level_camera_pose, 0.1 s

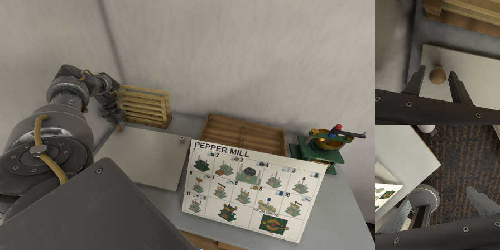R 584 362 18, 0 100 0, 74 0 -67, 110. L -381 662 668, 0 100 1, 97 0 -25, 46. Base. Head 42 44. Camera 1527, 0 69 72, 100 0 0
R646590255500600500574500433110 L405666417500600501597500475046 B500500500 E500500

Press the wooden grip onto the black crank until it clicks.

L405666417500600501597500475006
